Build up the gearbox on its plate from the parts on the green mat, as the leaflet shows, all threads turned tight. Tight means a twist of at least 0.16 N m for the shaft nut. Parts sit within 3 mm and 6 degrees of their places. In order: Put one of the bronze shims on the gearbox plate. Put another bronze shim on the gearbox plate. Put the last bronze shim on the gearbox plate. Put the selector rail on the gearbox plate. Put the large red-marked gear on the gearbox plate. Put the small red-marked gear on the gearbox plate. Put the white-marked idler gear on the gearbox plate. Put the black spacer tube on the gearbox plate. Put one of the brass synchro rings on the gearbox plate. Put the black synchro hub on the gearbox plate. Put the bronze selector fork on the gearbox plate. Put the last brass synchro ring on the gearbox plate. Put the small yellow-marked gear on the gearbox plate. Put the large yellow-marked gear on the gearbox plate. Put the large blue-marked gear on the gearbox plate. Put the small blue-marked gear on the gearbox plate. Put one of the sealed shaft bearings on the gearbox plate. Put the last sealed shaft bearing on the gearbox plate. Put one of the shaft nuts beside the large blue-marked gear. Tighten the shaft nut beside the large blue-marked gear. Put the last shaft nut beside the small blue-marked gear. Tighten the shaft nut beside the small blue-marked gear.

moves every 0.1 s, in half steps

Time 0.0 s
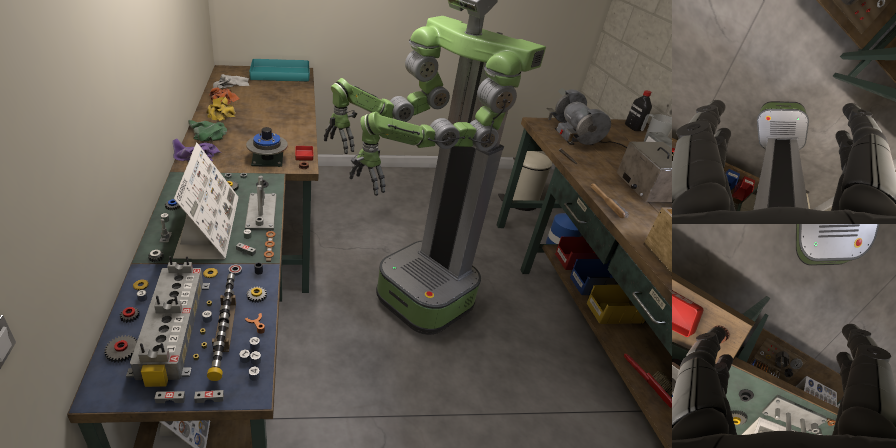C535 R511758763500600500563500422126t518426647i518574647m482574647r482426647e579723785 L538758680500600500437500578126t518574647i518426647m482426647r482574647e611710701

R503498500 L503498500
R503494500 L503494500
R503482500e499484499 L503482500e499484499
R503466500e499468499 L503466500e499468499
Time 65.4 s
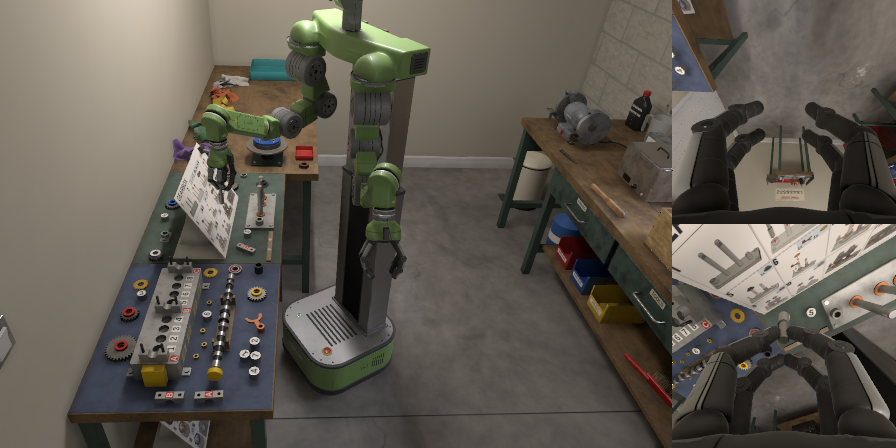C535 R409738631503600497545501589005t518490646i518510646m482505645r482495645e460699683 L538726510504593463600500508046t519531646i518469646m482469646r482531646e531713595

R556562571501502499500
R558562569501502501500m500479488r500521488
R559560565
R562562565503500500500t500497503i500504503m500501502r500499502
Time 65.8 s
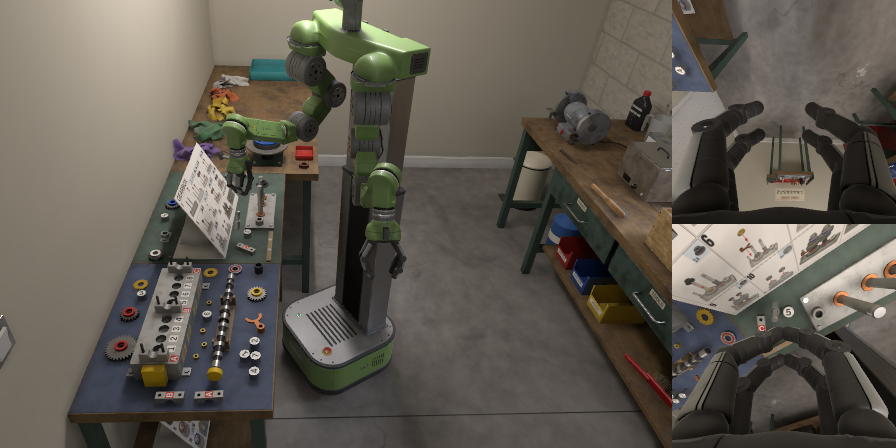C535 R422751645502600498546501589000t518494644i518505644m482505645r482495645e475708697 L538726510504593463600500508046t519531646i518469646m482469646r482531646e531713595

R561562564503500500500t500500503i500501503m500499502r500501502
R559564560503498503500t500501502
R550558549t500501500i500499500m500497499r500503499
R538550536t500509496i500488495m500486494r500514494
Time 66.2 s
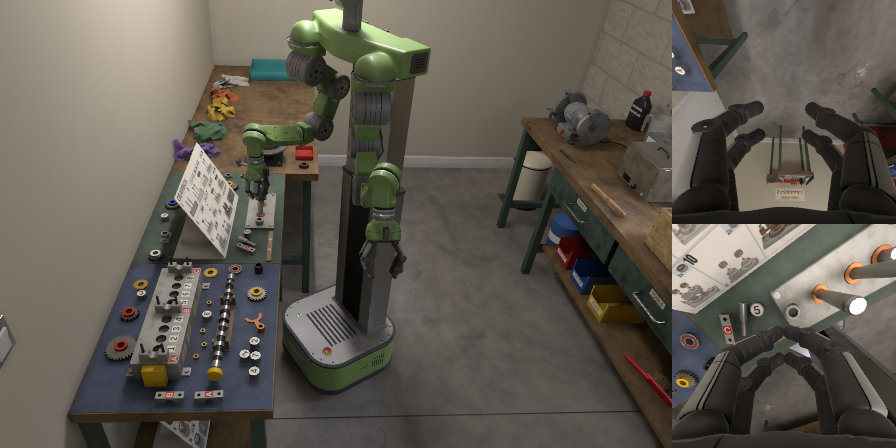C535 R434765657500600499545501589000t518493647i518507647m482507648r482493648e489713711 L538726510503593463600500508046t519531646i518469646m482469646r482531646e531713595

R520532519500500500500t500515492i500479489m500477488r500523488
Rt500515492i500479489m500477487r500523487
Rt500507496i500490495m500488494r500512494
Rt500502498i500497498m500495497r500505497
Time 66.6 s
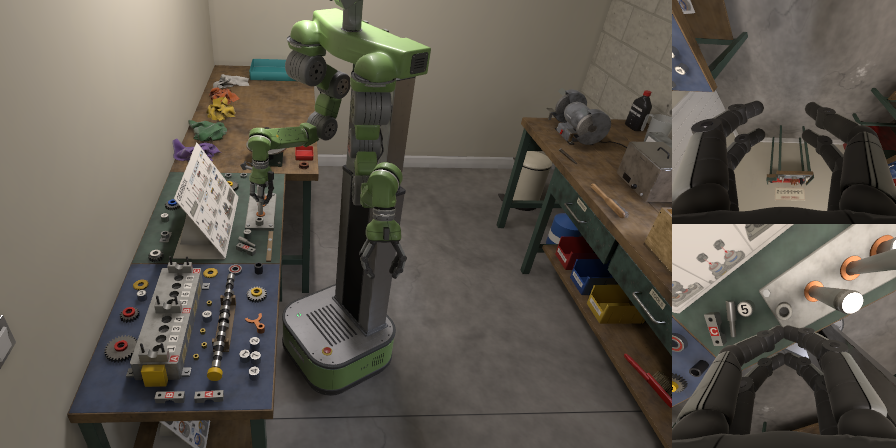C535 R437769660500600499545501589000t518495646i518505646m482505647r482495647e491714713 L538726510503593463600500508046t519531646i518469646m482469646r482531646e531714595

R493496490 L488504505503508500500t500506500i500494500m500494500r500506500
R482490471499498499500m500495497r500505497 L467512508506520500500t500512500i500488500m500488500r500512500
R463482450497498494500t500503499i500497499 L443522514511534501500t500516500i500483500m500484500r500517500
R447474432496498493500 L423532519516546499500t500518500i500482500m500482500r500518500
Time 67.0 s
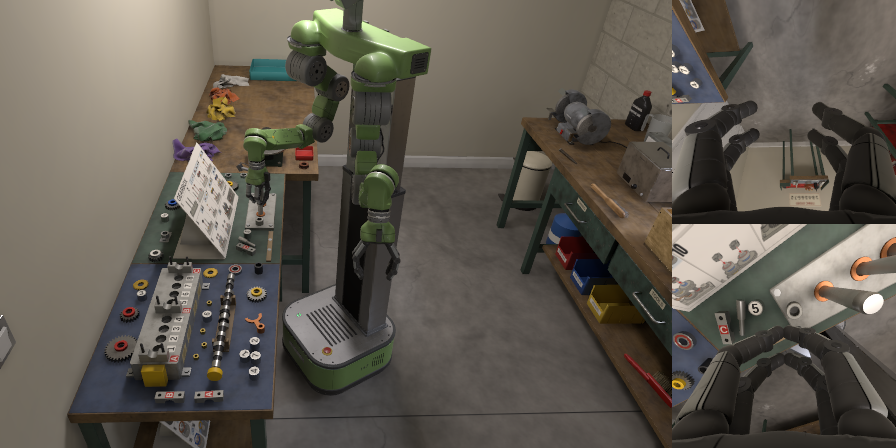C535 R433767654502600499544500590000t518493646i518506646m482506647r482494647e485715708 L531729512498594467600500494066t519542646i518459647m482459647r482541647e530713596

R433466426493500490500t500502499 L408536521519554497500t500514500i500485500m500485500r500515500
R421460431494506487500m500495498r500505498 L404536525520558495500m500490500
R414454456491514484500 L404534528519558494500
R410448493488522481500 L405534532517558492500
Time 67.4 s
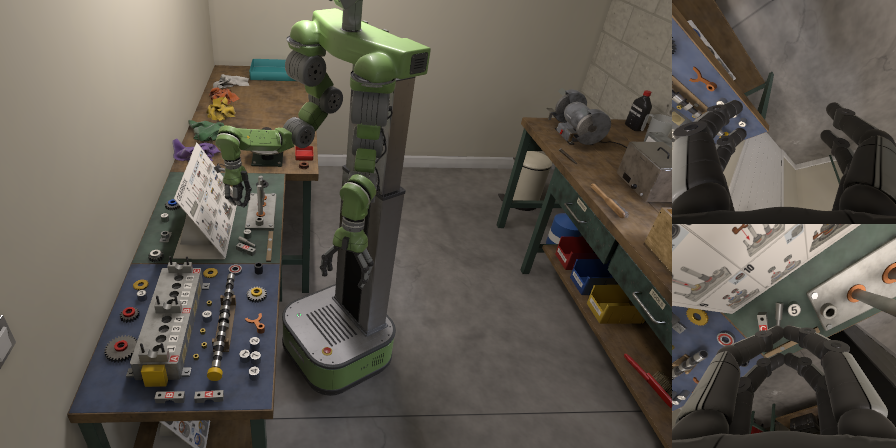C535 R416759639511599494548500587000t518493646i518506646m482506646r482494646e468712692 L510737517492598483589499454094t519555646i518445647m482445647r482555647e526710596

R415448534485532481500t500503499 L408532538516558491500
R427454569484540482500m500496498r500504498e472486499 L407528541515558489500e475478496
R442460591485546484500 L409526545513558488500
R450464600488550487500 L410524549512556486500
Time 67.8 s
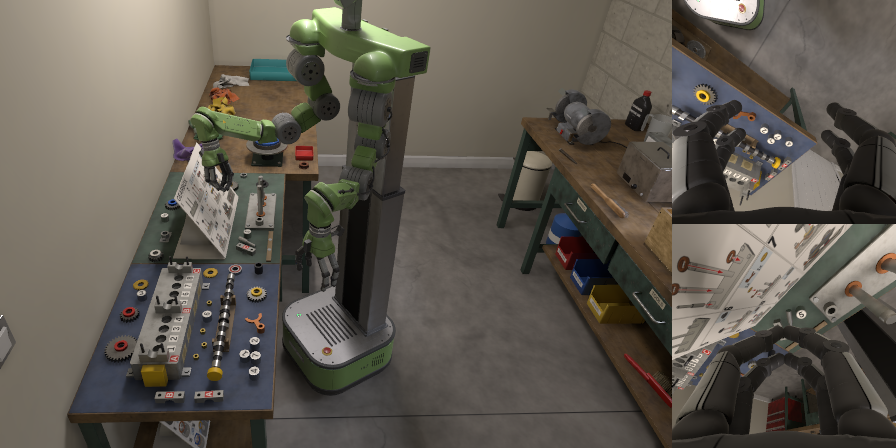C535 R400749651521595478571501570000t518493646i518506646m482506646r482494646e458707691 L490744526497600497561500421095t519555646i518445647m482445647r482555647e521706595

R461470603489552491500 L411522554509556483500
R468472605489556494500 L412520558508558482500
R472474606490560495500 L415516564506558483500
R476476605493564495500 L419514571504556483500
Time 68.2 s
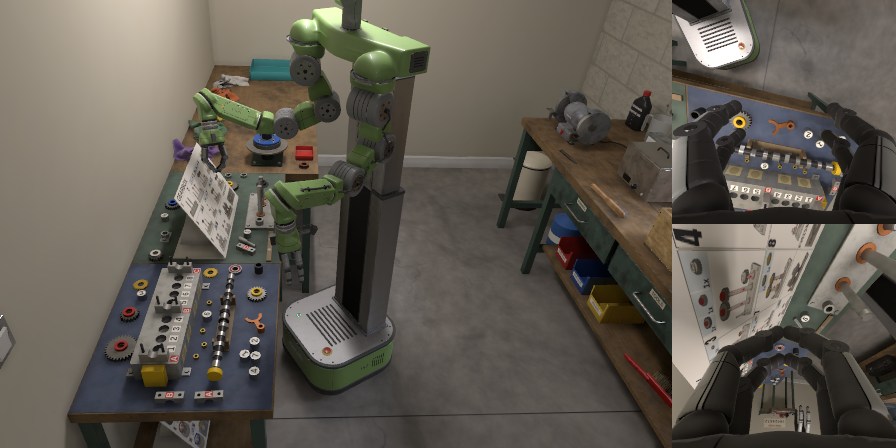C535 R392742673513591461594501535000t518493646i518506646m482506646r482494646e458706698 L471749538511599502522499402095t519555646i518445647m482445647r482555647e513703595

R479476602494566497500 L423512578502556482500
R484478598496568498500 L428510584501558483500e466480522
R488480591497568500500m500496498r500504498 L433512590498558483500
R490480584500568500500 L439514593497558484500
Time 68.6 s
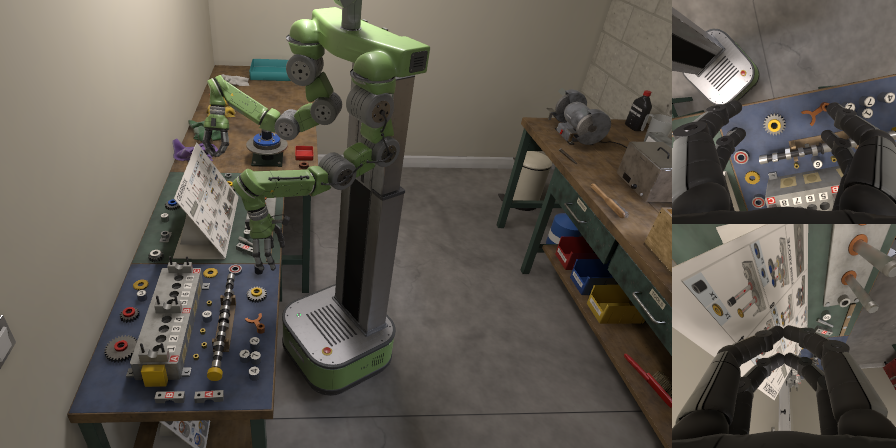C535 R388738694493589456599500485000t518493646i518506646m482506646r482494646e461710702 L456751556525597494478499402095t519555646i518445647m482445647r482555647e505699600

R492480580500568500500 L444514594497558484500
R493482576500568500500 L449516592495560486500
R495484572501568499500 L453520591491560487500
R497484568501568499500 L459524591489560488500
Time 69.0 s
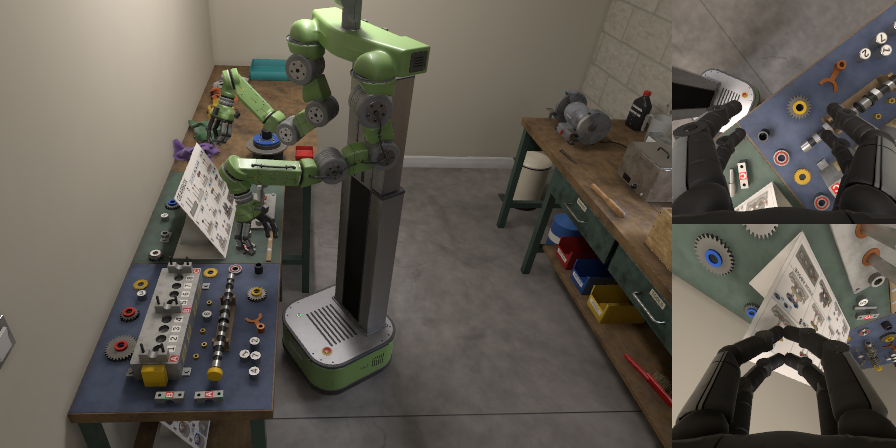C535 R385734711472589465578500438000t518493646i518506646m482506646r482494646e463717704 L444755576530592476438499422095t519555646i518445647m482445647r482555647e501699608

R495484566503568497500 L464528592491560490500
R497484565503568497500m500497498r500503498 L466530588490560492500
R497484562503568497500 L469532585489562494500
R498484561502570496500 L473534584487562495500
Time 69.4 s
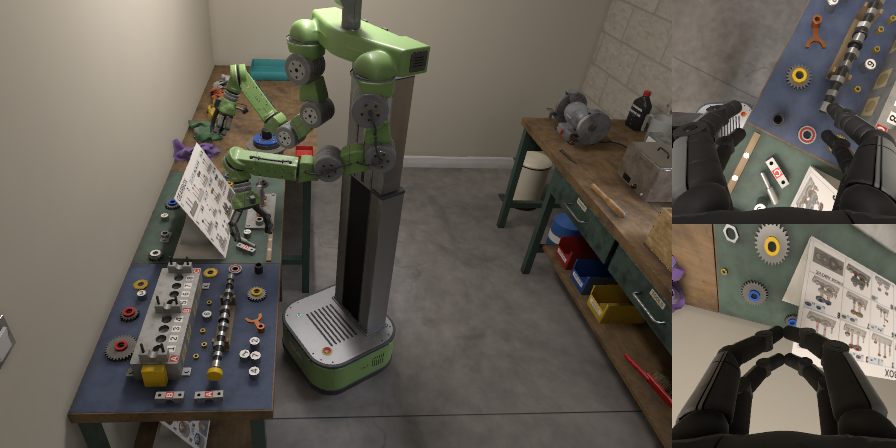C535 R384731726460590484538500407000t518493646i518506646m482506646r482494646e462721706 L436761595521587456409500458095t519555646i518445647m482445647r482555647e500703617

R499484558502568496500 L475538579489562497500
R499484558502568496500 L475540579489562499500
R497484557502568496500 L476542578487562501500
R499486555499568496500 L478544577489564502500
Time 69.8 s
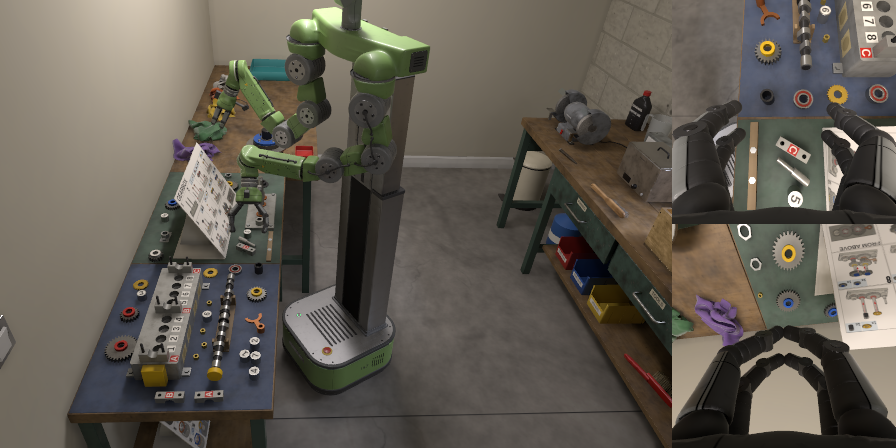C535 R383728740460592505487500401000t518493646i518506646m482507646r482493646e458721708 L429770612498581442400500503095t519555646i518445647m482445647r482555647e503708624

R500486548499560496500 L479546575489564502500
R502488538500548497500 L481550574488562505500
R502492526501532499500t500502499 L483550564491554505500
R502496509500514500500 L488544546494542505500
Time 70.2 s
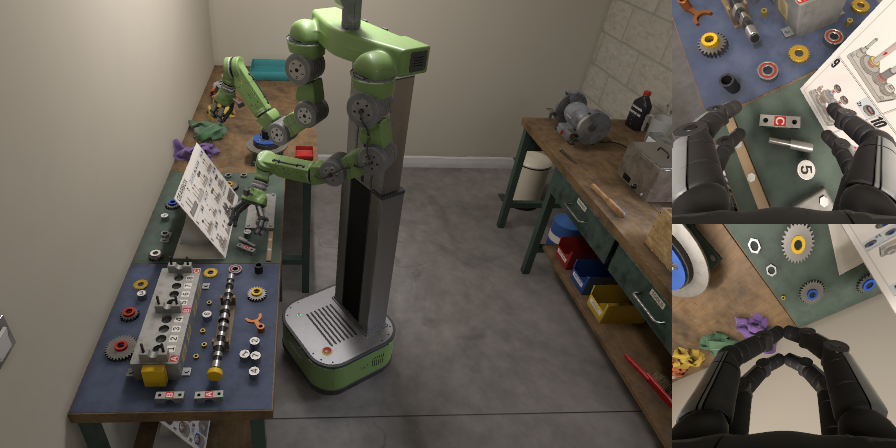C535 R383726749467593518453500412000t518493646i518506646m482507646r482493646e454719710 L424780628471576442411501546095t519555646i518445647m482445647r482555647e508714627

R503498500500504500500 L493532528498528504500
R503498497 L500516508
L501504499
L503500497501500501500
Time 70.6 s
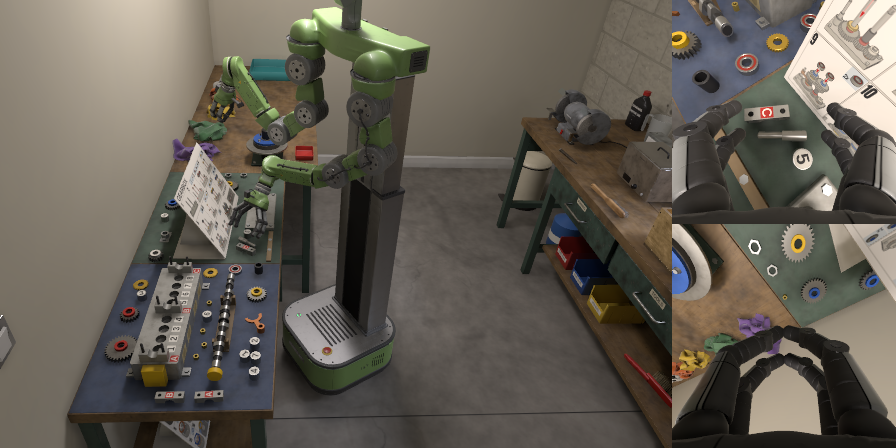C535 R383726749467593518451500413000t518493646i518506646m482507646r482493646e453719710 L423785632462574445418501557095t519555646i518445647m482444647r482555647e509716628

hold
hold
R503498500 L501498499
hold
R504498499t500503499 L502496496
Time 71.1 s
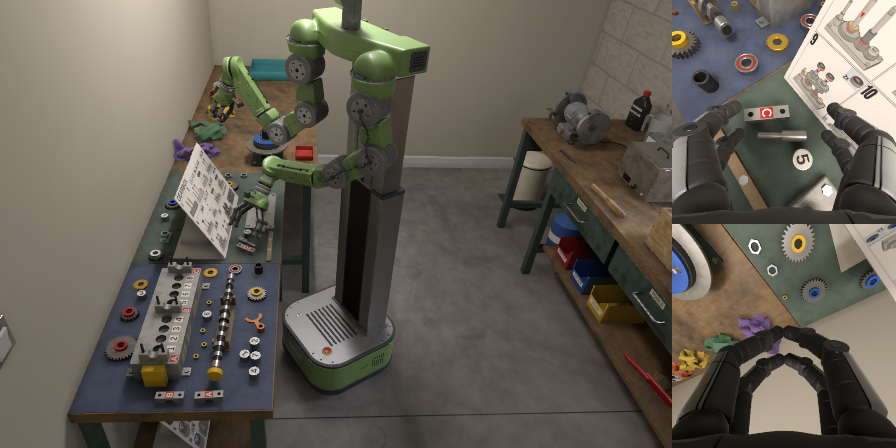C535 R383726749467593518451500413000t518493646i518506646m482507646r482493646e453719710 L423785632462574445418500557095t519555646i518445647m482444647r482555647e510716627

hold
L502498496
hold
hold
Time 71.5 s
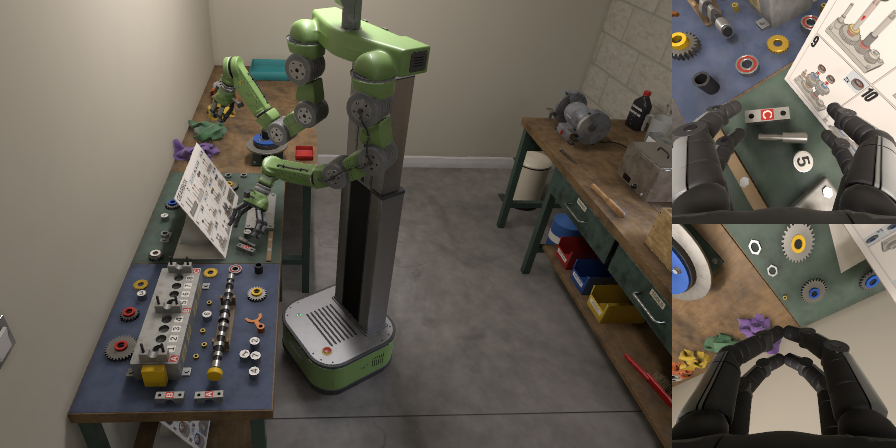C535 R383726749467593518451500413000t518493646i518506646m482507646r482493646e454719710 L423784631462575445418500557095t519555646i518445647m482444647r482555647e510716627

L503518500
L504538499
L504548499
L504548499
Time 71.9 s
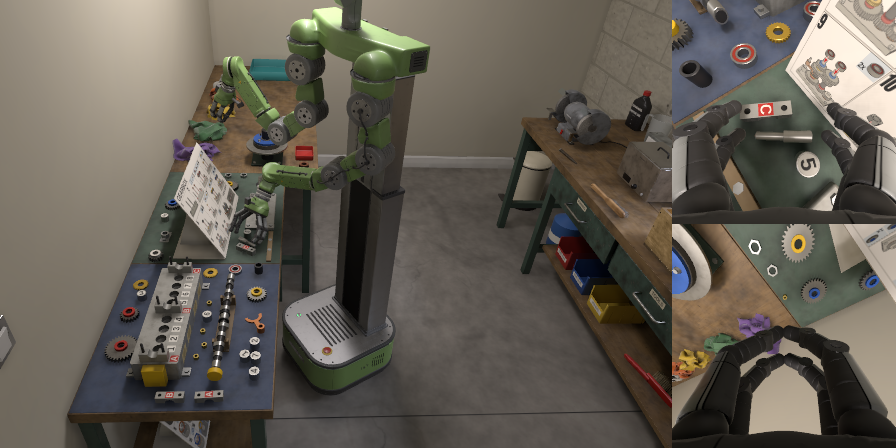C535 R383726749467593518451500413000t518493646i518506646m482507646r482493646e453719710 L423793631462574445418500557095t519555646i518445647m482444647r482555647e508718628

L503538500
L503526500
hold
hold
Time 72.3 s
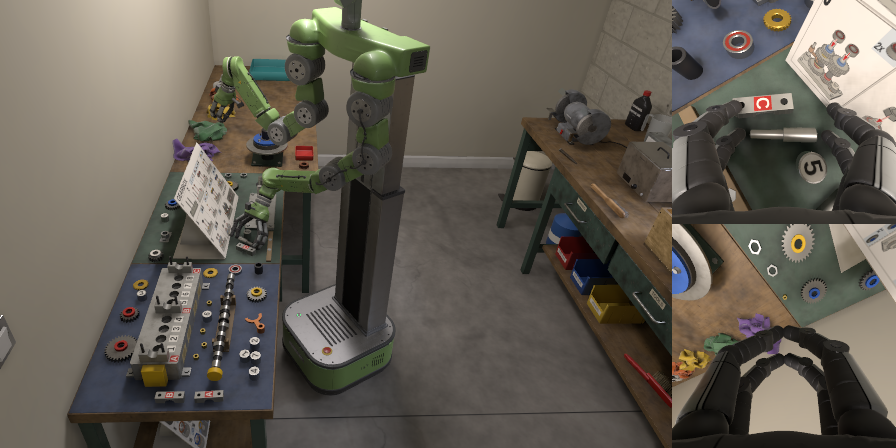C535 R383726749467593518451500413000t518493646i518506646m482507646r482493646e454719710 L423797631462574445418500557095t519555646i518445647m482444647r482556647e507719629

L503500497
hold
Lt500494500i500503500m500503500r500497500
Lt500488500i500508500m500508500r500492500
Lt500486500i500512500m500512500r500488500
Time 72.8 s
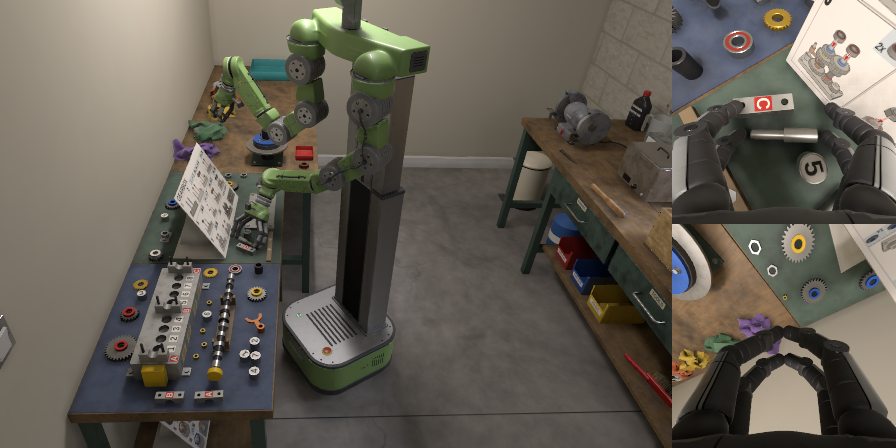C535 R383726749467593518451500413000t518493646i518506646m482507646r482493646e454719710 L423797631462575445418500557087t519550647i518447647m482446647r482554646e507719629

Lt500492500i500512500m500512500r500488500
Rt500502499 L503500500i500512500m500512500r500488500
Lt500499500i500512500m500499500r500501500
Lt500497500i500512500m500499500r500501500
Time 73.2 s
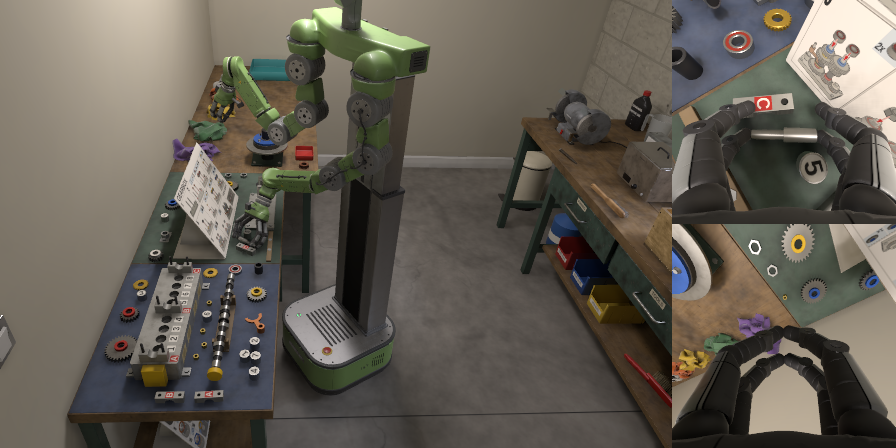C535 R383726749467593518451500413000t518493646i518506646m482507646r482493646e454719710 L423797631462574445418500557064t519542647i518462647m482453647r482547646e507719629

Lt500494500i500512500
Lt500489500i500512500
Lt500488500i500512500
Lt500488500i500505500
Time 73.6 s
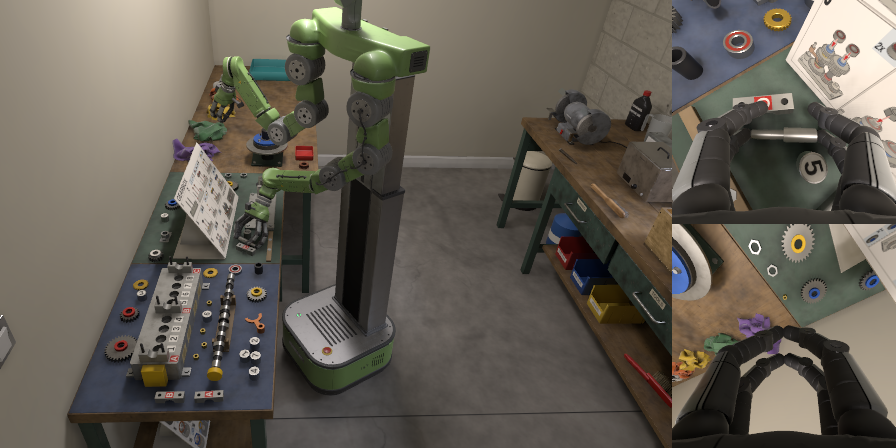C535 R383726749467593518451500413000t518493646i518506646m482507646r482493646e453719710 L423797631462575445418500557040t519532647i518476647m482452646r482548646e507719629

Lt500488500i500505500
Lt500500499i500503499m500503500r500496500
Rm500496499r500504499 Lt500498498i500510497m500512500r500488500
Lt500494497i500517494m500521499r500479499
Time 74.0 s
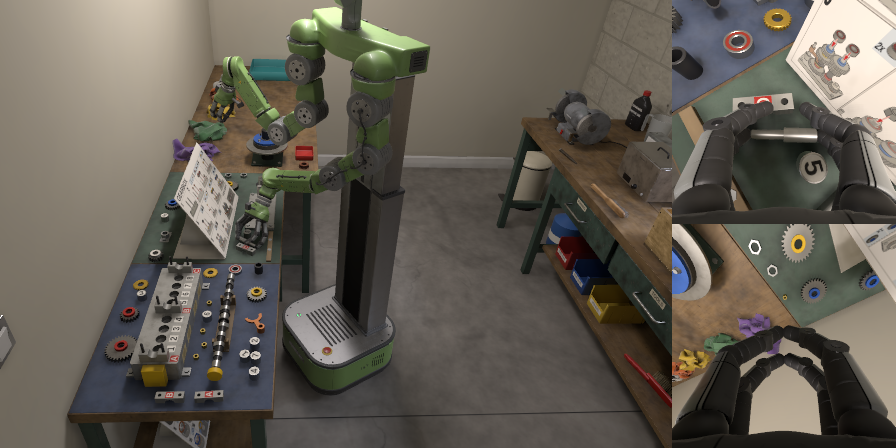C535 R383726749467593518451500413000t518493646i518506646m482507646r482493646e454719710 L423797631462575445418500557027t519525646i518482646m482452646r482548646e507719629

Lt500487496i500520492m500527497r500473497
Lt500490497
Li500507497
Lt500499500i500501500
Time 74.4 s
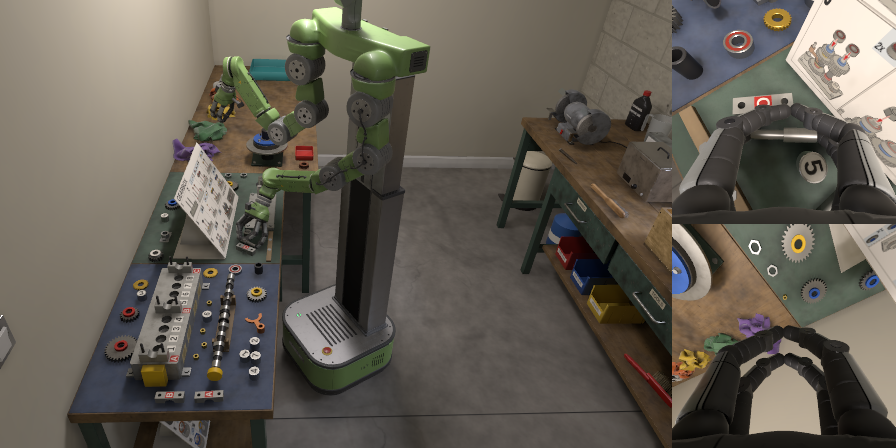C535 R383726749467593518451500413000t518493646i518506646m482507645r482493645e454719710 L423797631462575445418500557000t519514643i518499639m482454647r482546647e507719629

hold
hold
hold
hold
hold
hold
hold
hold
hold
hold
hold
hold
hold
hold
Rt500503498m500497498r500503498
hold
Rt500503499
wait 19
Rt500502499
hold
hold
hold
hold
hold
Rm500496499
Rr500504499
hold
hold
hold
hold
L501484499
L501466499
L503458500499506501500
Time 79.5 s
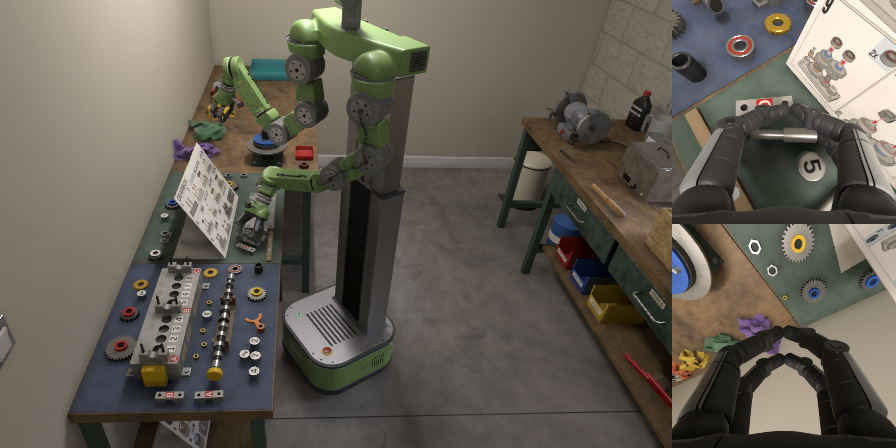C535 R383726749467593518451500413000t518493646i518506646m482506646r482494646e453719710 L423794631462575445418500557000t519514643i518499639m482454647r482546647e508719628

Rt500503499 L508464503497514503500
R504496499 L514478504496524504500
L517490504496532504500
L518496505496536504500
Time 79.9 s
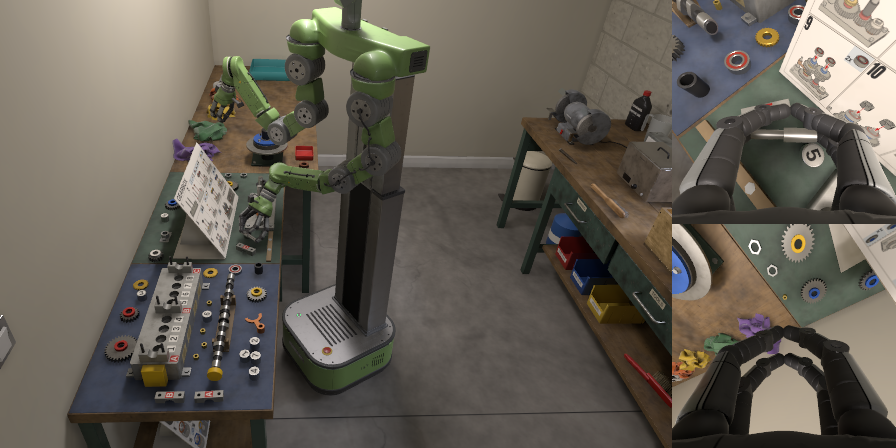C535 R383726749467593518451500413000t518493646i518506646m482506646r482494646e453719710 L425789632452573451429500570000t519514643i518499639m482454647r482546647e516719623

L517498506497538506500
L518500505497538506500
L518500505497536506500
L518500505497536506500
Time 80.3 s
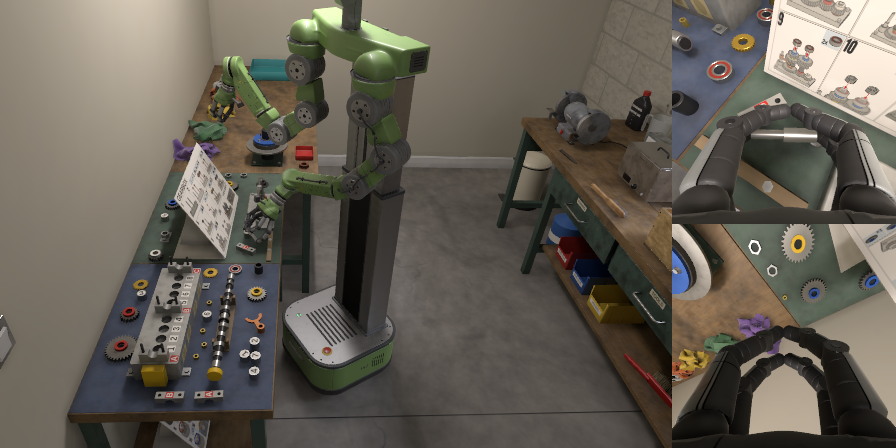C535 R383726749467593518451500413000t518493646i518506646m482506646r482494646e453719710 L428789634438570464451500587000t519514643i518499639m482454647r482546647e528720616

L517498504498538507500
Rr500503498 L517500504498538507500
Rm500497498 L518500505498536507500
L517504504500534506500
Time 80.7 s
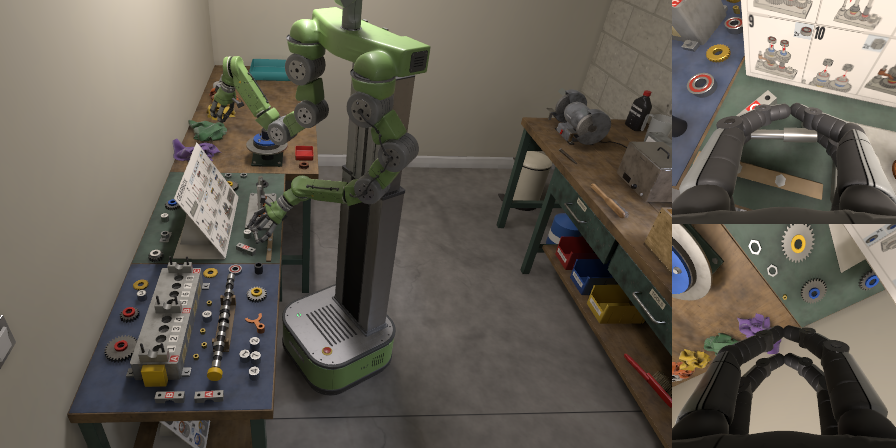C535 R383726749467593518451500413000t518493646i518506646m482506646r482493646e453719710 L431789636427566482476500597000t519514643i518499639m482454647r482546647e538719610

L513510502500530506500
Rm500497499 L508524500500518503500
L506536500
L503534500
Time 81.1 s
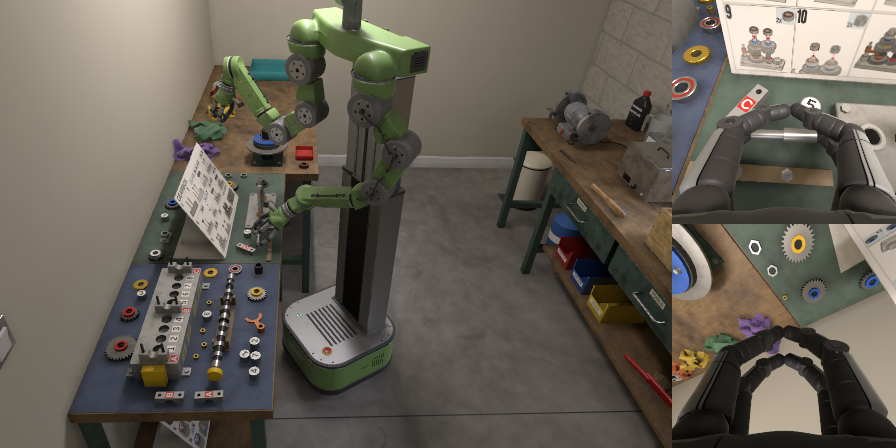C535 R383725749467593518451500413000t518493646i518506646m482507645r482493645e453719710 L432794636424564493490500600000t519514643i518499639m482454647r482546647e541720609

Rt500502499 L503522500501500501500
L503510500
hold
L501502499500500500500
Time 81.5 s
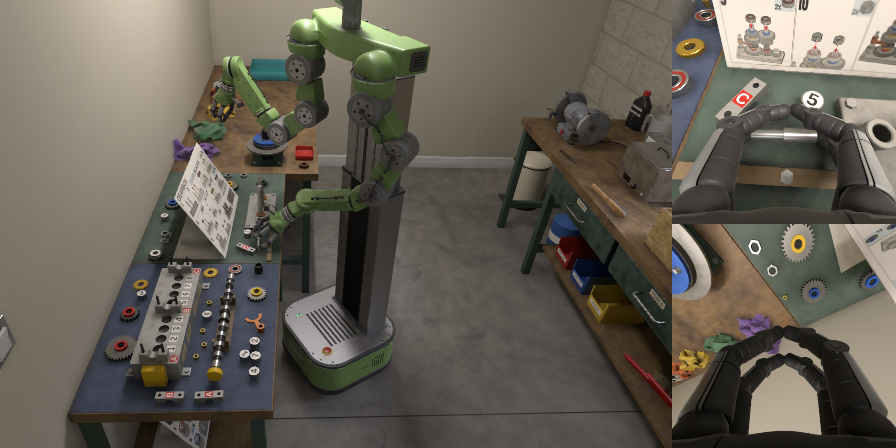C535 R383726749467593518451500413000t518493646i518506646m482507646r482493645e453719710 L432797637423564493491500600000t519514643i518499639m482454647r482546647e541721609

hold
hold
hold
hold
hold
Rm500496499r500504499
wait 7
Lt500503501i500496502m500523498r500477498
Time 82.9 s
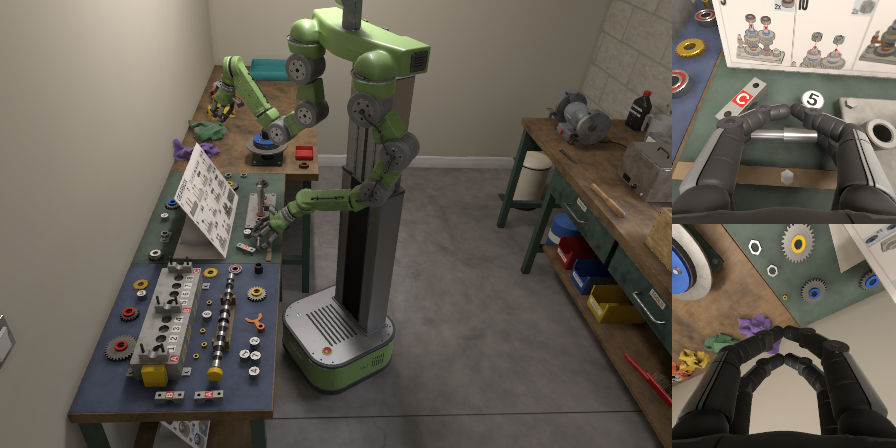C535 R383725749467593518451500413000t518493646i518506646m482506646r482493646e453719710 L432797637423564493491500600000t519514643i518499639m482454647r482546647e540721609

Lt500518504i500477507m500511500r500490500
Lt500535505i500455508m500496501r500504501
Lt500537503i500451505m500492500r500508500
Lm500491500r500509500
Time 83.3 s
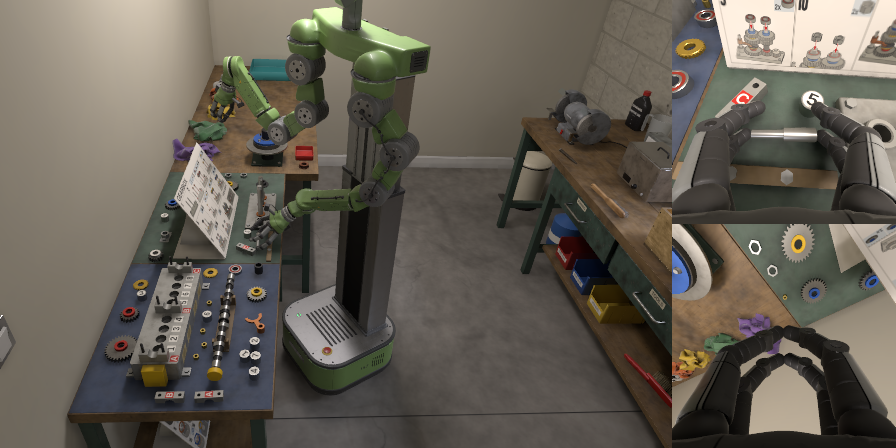C535 R383725749467593518451500413000t518493646i518506646m482506646r482493646e453719710 L432797637423564493491500600066t519544648i518463648m482451647r482549647e540721609

Lm500491499r500509499
Lt500503499m500492499r500505499
Lm500493499r500501499
Lr500499500
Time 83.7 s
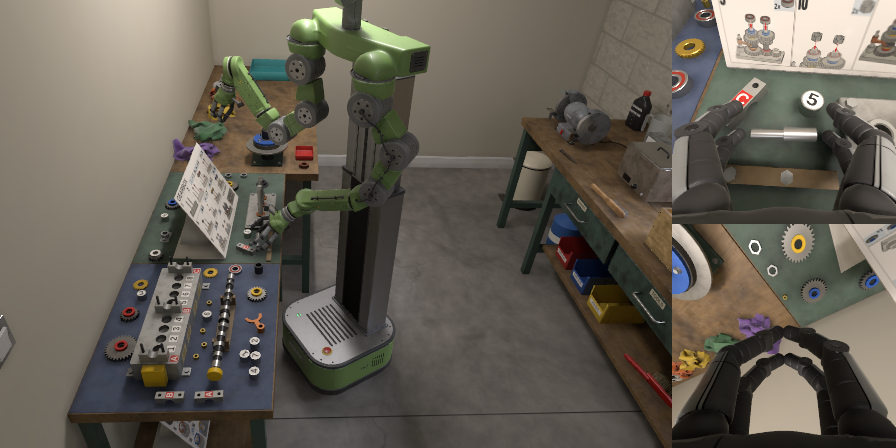C535 R383726749467593518451500413000t518493646i518506646m482506646r482493646e453719710 L432797637423564493491500600094t519555647i518445647m482444646r482557646e540721609

Lr500498501
Lm500499500
hold
L501500499m500501500r500498500
Lm500502500r500497500
L501494499
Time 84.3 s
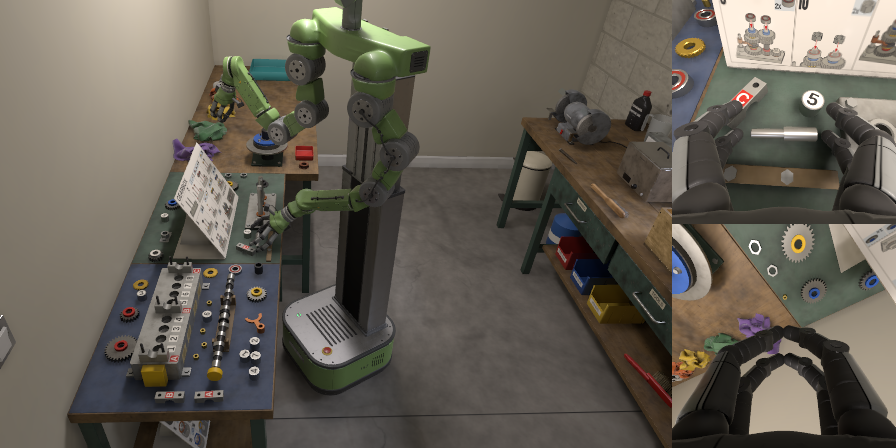C535 R383726749467593518451500413000t518493646i518506646m482506646r482493646e453719710 L432797636424564493491500600094t519555647i518445647m482442646r482555647e541721609

Rm500497498 L501486499m500503501
L500474500
Rt500503499 L503468500r500501500
Rr500503499 L503470500m500501500
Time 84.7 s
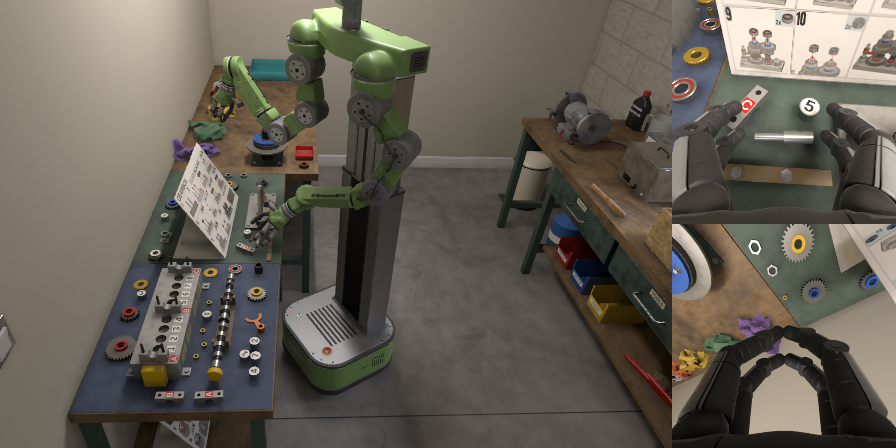C535 R383726749467593518451500413000t518493646i518506646m482507645r482494646e453719710 L432792637424564493491500600094t519555647i518445647m482444647r482554647e542719608

hold
hold
hold
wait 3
L501500501
